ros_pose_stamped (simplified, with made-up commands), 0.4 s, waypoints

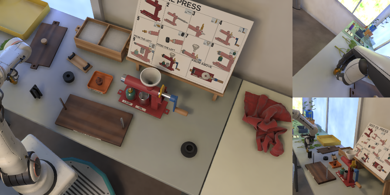R 319 442 49, -1 1 -100, -26 97 1, 16, tips 21 47 176, 33 83 178, 9 85 178, -14 57 94, -30 55 85. Base. Camera 127 -540 1307, 36 29 -89, 62 -78 0
pose: {position: {x: 0.3192, y: 0.4419, z: 0.0493}, orientation: {x: 0.131, y: -0.991, z: -0.003, w: 0.003}}
gripper: {position: 0.0155}
thumb: {thumb_x: 0.0213, thumb_y: 0.0471, thumb_z: 0.1762}
index: {index_x: 0.0334, index_y: 0.0834, index_z: 0.1780}
middle: {middle_x: 0.0091, middle_y: 0.0846, middle_z: 0.1777}
ring: {ring_x: -0.0139, ring_y: 0.0573, ring_z: 0.0940}
little: {little_x: -0.0297, little_y: 0.0554, little_z: 0.0848}
base: {forward: 0.0000, left: 0.0000, turn_left: 0.000}

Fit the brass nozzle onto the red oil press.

pose: {position: {x: 0.3194, y: 0.4418, z: 0.0497}, orientation: {x: 0.131, y: -0.991, z: -0.003, w: 0.003}}
gripper: {position: 0.0089}
thumb: {thumb_x: 0.0213, thumb_y: 0.0463, thumb_z: 0.1764}
index: {index_x: 0.0336, index_y: 0.0809, index_z: 0.1774}
middle: {middle_x: 0.0091, middle_y: 0.0765, middle_z: 0.1779}
ring: {ring_x: -0.0139, ring_y: 0.0575, ring_z: 0.0941}
little: {little_x: -0.0294, little_y: 0.0554, little_z: 0.0848}
base: {forward: 0.0000, left: 0.0001, turn_left: 0.000}
